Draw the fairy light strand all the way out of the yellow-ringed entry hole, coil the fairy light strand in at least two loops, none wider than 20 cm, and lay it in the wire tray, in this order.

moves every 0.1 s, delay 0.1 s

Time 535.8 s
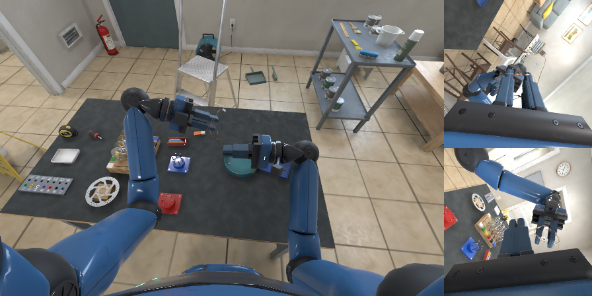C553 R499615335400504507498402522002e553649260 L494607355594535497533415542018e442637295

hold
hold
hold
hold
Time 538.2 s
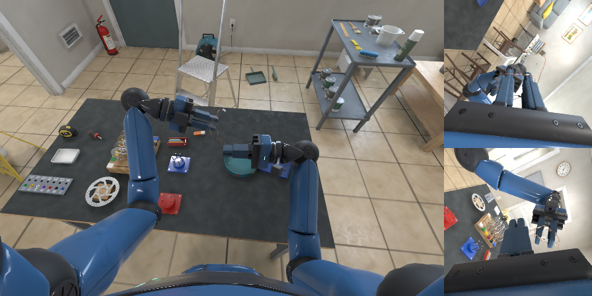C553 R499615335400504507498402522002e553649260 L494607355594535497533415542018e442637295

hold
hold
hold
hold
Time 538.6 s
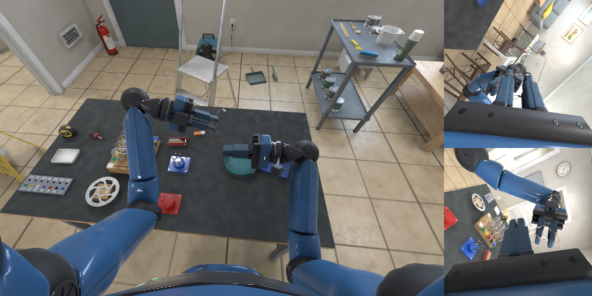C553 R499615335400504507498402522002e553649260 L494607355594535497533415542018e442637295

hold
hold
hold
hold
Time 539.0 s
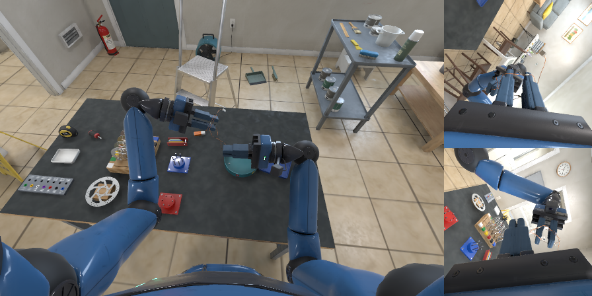C553 R499615335400504507498402522002e553649260 L494607355594535497533415542018e442637295

hold
hold
hold
hold
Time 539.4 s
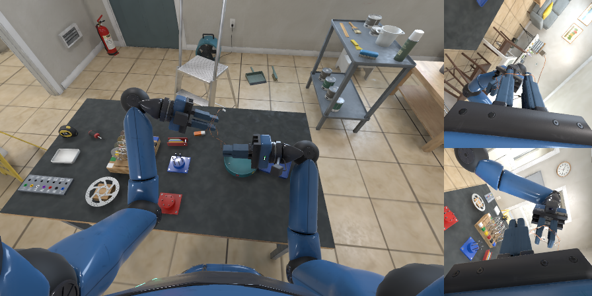C553 R499615335400504507498402522002e553649260 L494607355594535497533415542018e442637295

hold
hold
hold
hold
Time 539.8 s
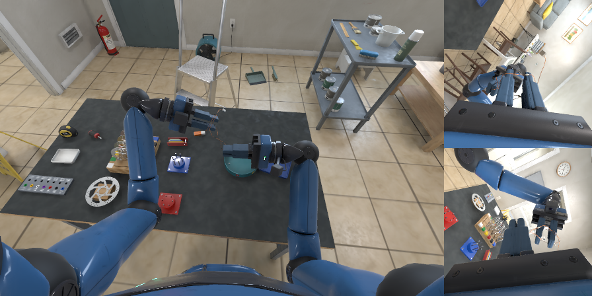C553 R499615335400504507498402522002e553649260 L494607355594535497533415542018e442637295

hold
hold
hold
hold
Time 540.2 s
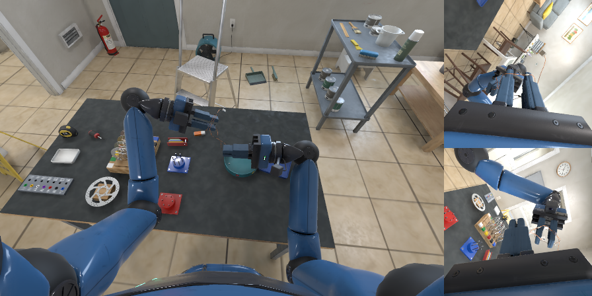C553 R499615335400504507498402522002e553649260 L494607355594535497533415542018e442637295

hold
hold
hold
hold
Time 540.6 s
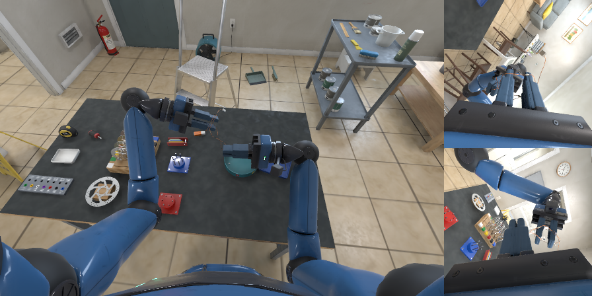C553 R499615335400504507498402522002e553649260 L494607355594535497533415542018e442637295

hold
hold
hold
hold
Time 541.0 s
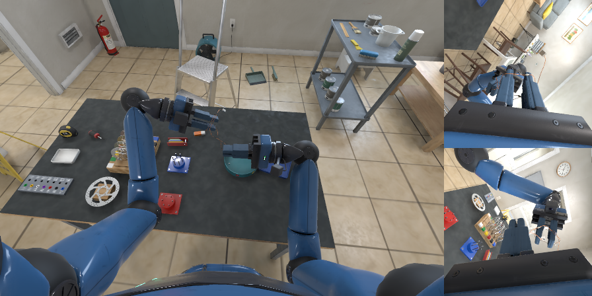C553 R499615335400504507498402522002e553649260 L494607355594535497533415542018e442637295

hold
hold
hold
hold
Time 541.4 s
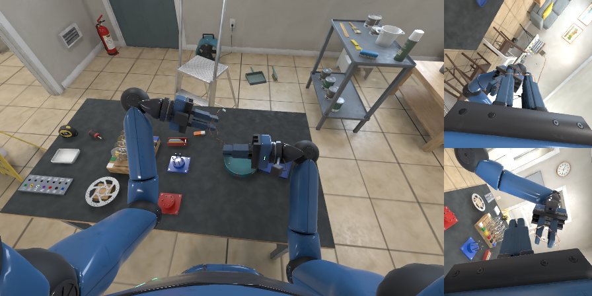C553 R499615335400504507498402522002e553649260 L494607355594535497533415542018e442637295

hold
hold
hold
hold
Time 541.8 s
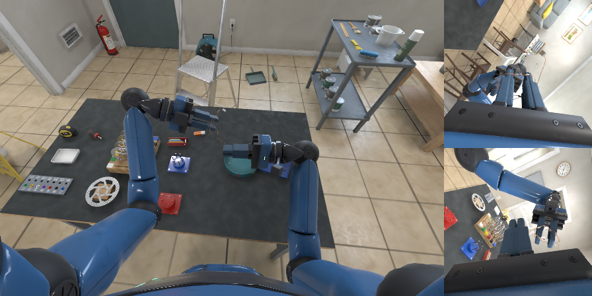C553 R499615335400504507498402522002e553649260 L494607355594535497533415542018e442637295

hold
hold
hold
hold
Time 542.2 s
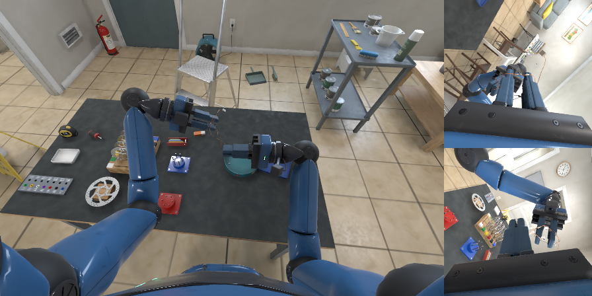C553 R499615335400504507498402522002e553649260 L494607355594535497533415542018e442637295

hold
hold
hold
hold
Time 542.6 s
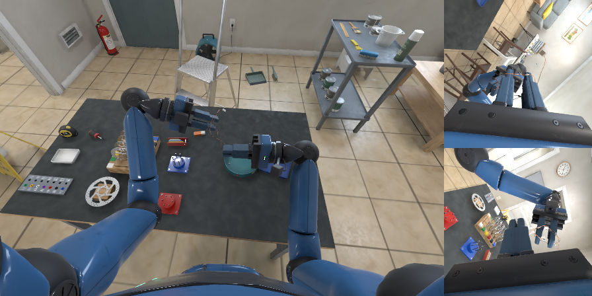C553 R499615335400504507498402522002e553649260 L494607355594535497533415542018e442637295

hold
hold
hold
hold
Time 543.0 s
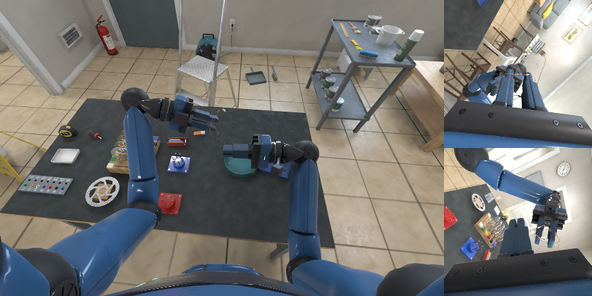C553 R499615335400504507498402522002e553649260 L494607355594535497533415542018e442637295

hold
hold
hold
hold
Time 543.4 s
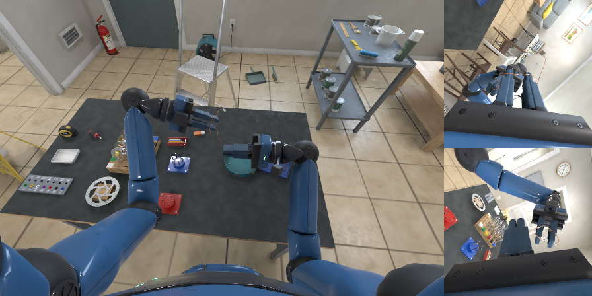C553 R499615335400504507498402522002e553649260 L494607355594535497533415542018e442637295

hold
hold
hold
R504500500
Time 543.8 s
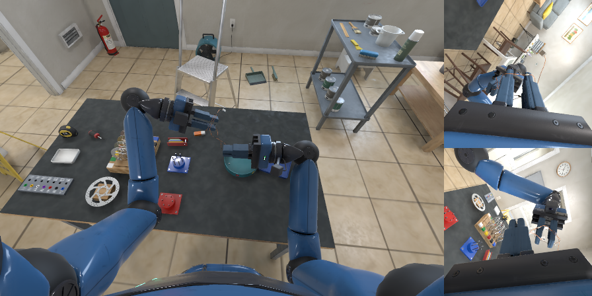C553 R499615335400504507498402522002e553649260 L494607355594535497533415542018e442637295

R509500499
R511500499
R511500499
R511500500
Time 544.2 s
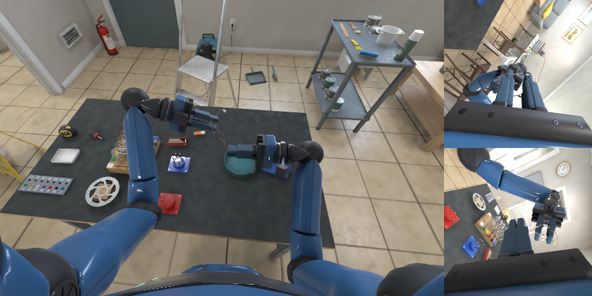C553 R502615335400504508498402522002e554649260 L494607355594535497533415542018e442637295

R509500500
R506500500
hold
hold
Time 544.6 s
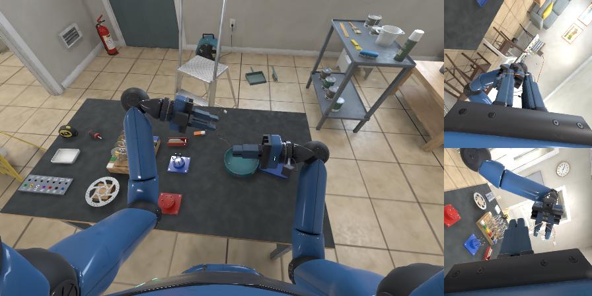C553 R506615335400504508498402521002e555649260 L494607355594535497533415542018e442637295

hold
hold
hold
hold
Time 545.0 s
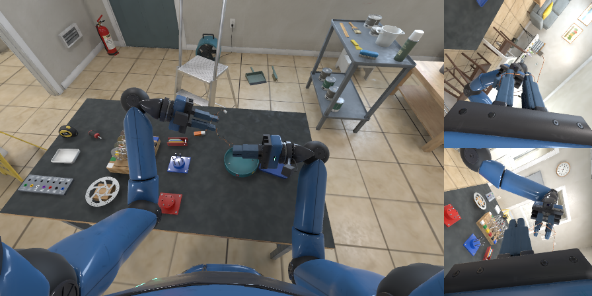C553 R506615335400504507498402521002e555649260 L494607355594535497533415542018e442637295

hold
hold
hold
hold
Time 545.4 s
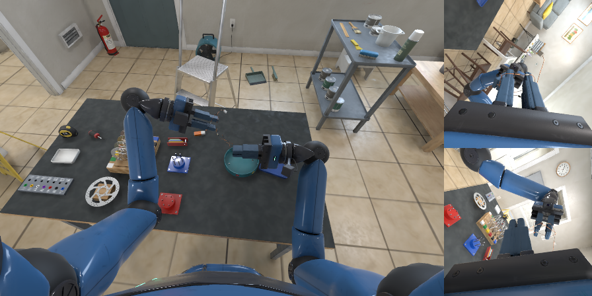C553 R506615335400504507498402521002e555649260 L494607355594535497533415542018e442637295

hold
hold
hold
hold
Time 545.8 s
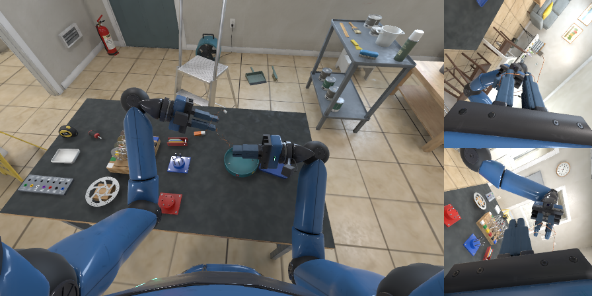C553 R506615335400504507498402521002e555649260 L494607355594535497533415542018e442637295

hold
hold
hold
hold
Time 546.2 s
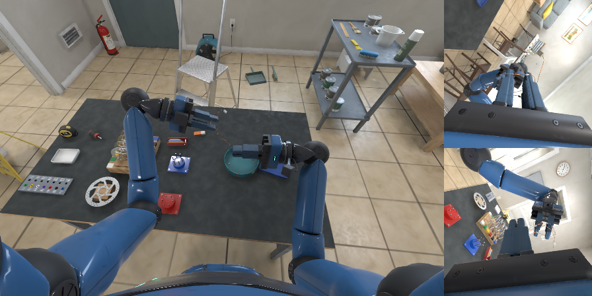C553 R506615335400504507498402522002e555649260 L494607355594535497533415542018e442637295

hold
hold
hold
hold
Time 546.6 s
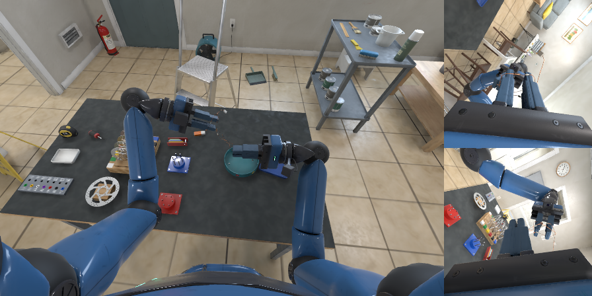C553 R506615335400504507498402522002e555649260 L494607355594535497533415542018e442637295

hold
hold
hold
hold
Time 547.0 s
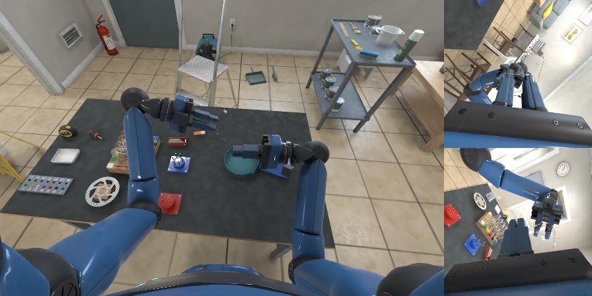C553 R506615335400504507498402522002e555649260 L494607355594535497533415542018e442637295

hold
hold
hold
hold
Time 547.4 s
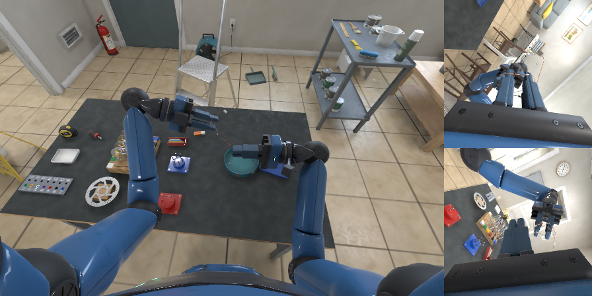C553 R506615335400504507498402522002e555649260 L494607355594535497533415542018e442637295

hold
hold
hold
hold
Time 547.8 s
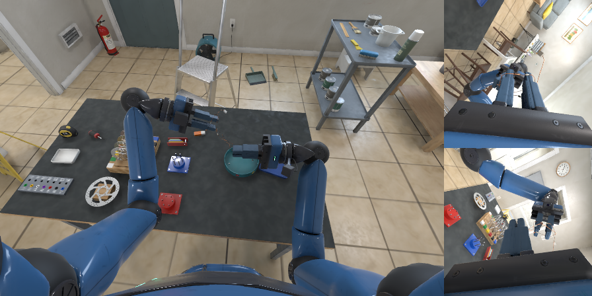C553 R506615335400504507498402522002e555649260 L494607355594535497533415542018e442637295

hold
hold
hold
hold
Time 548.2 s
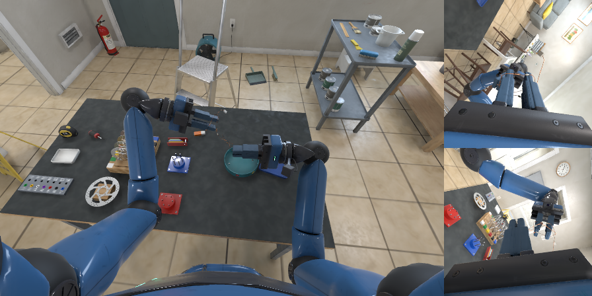C553 R506615335400504507498402521002e555649260 L494607355594535497533415542018e442637295

hold
hold
hold
L500500500500500500491
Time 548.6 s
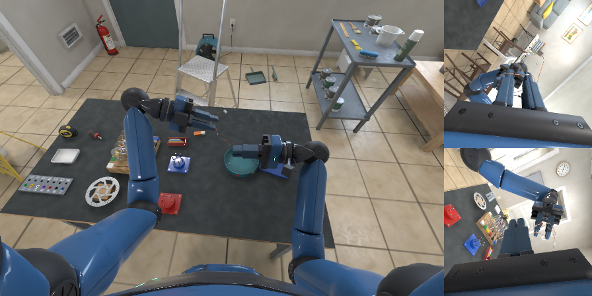C553 R506615335400504507498402522002e555649260 L494607355594535497533415542018e442637295

hold
hold
hold
hold
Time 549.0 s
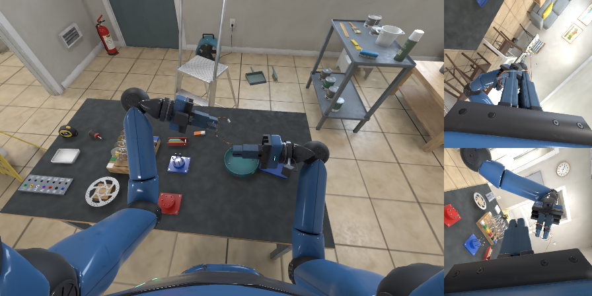C553 R506615335400504507498402522002e555649260 L494607355594535497533415542009e442637295

hold
R500500501
R504501504
R508501508
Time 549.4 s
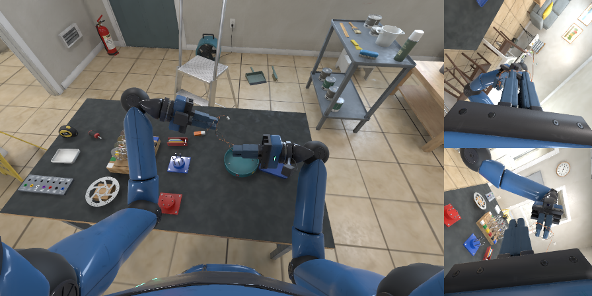C553 R506615336400504507498402522002e555649261 L494607355594535497533415542009e442637295

R509501510
R509502510
R510503509
R511502508
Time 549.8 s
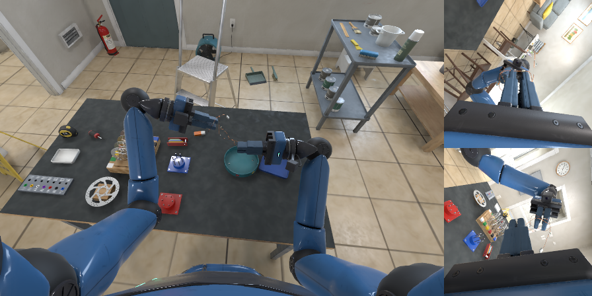C553 R510616340400504507498402522002e556648264 L494607355594535497533415542009e442637295

R512502506
R512504503
R513505501
R513505500
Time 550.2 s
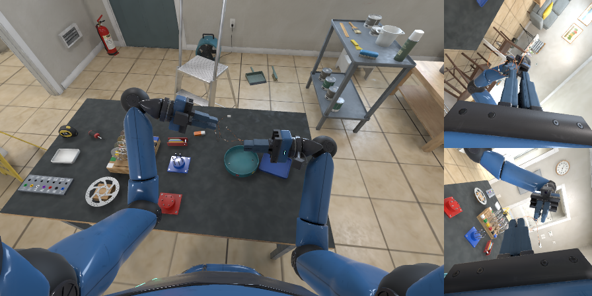C553 R515617342400504507498402521002e557647266 L494607355594535497533415542009e442637295

R513504499
R513504499
R513504499
R512504500
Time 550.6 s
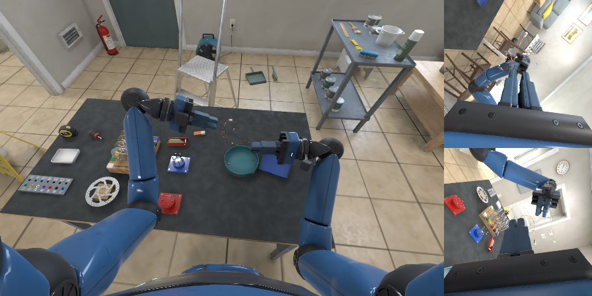C553 R521619342400504508498402521002e559647266 L494607355594535497533415542009e442637295

R507502500
hold
hold
hold
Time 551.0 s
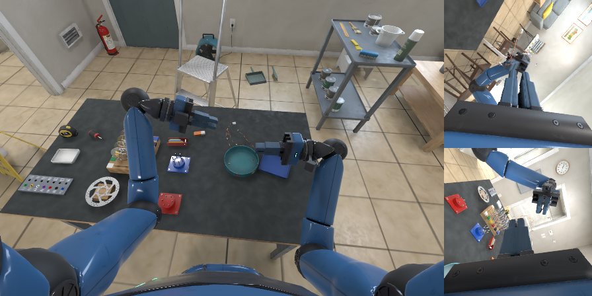C553 R524620342400504507498402522002e560647267 L494607355594535497533415542009e442637295

hold
hold
hold
hold
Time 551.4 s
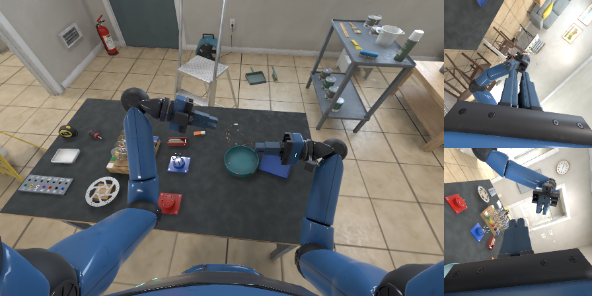C553 R524620342400504507498402521002e560647267 L494607355594535497533415542009e442637295

hold
hold
hold
hold
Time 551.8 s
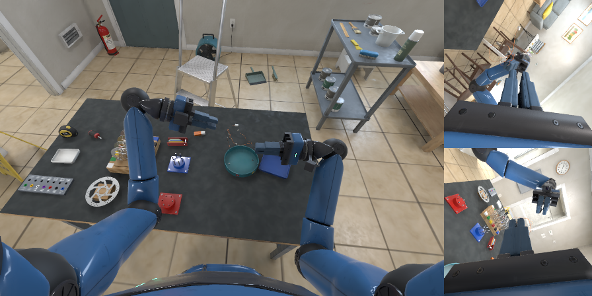C553 R524620342400504507498402522002e560647267 L494607355594535497533415542009e442637295

hold
hold
hold
hold
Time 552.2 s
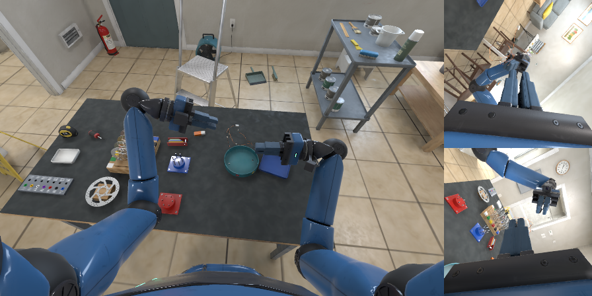C553 R524620342400504507498402522002e560647267 L494607355594535497533415542009e442637295

hold
hold
hold
hold
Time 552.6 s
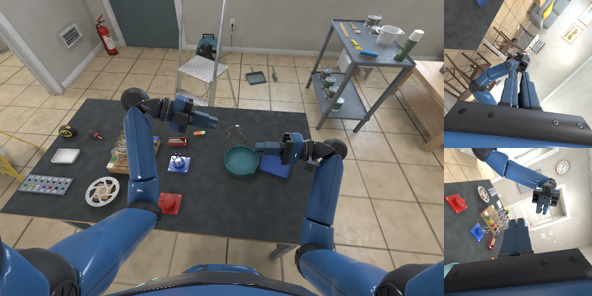C553 R524620342400504507498402522002e560647267 L494607355594535497533415542009e442637295

hold
hold
hold
hold
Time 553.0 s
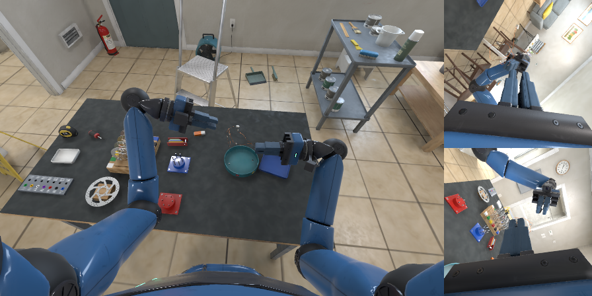C553 R524620342400504507498402522002e560647267 L494607355594535497533415542009e442637295

hold
hold
hold
hold
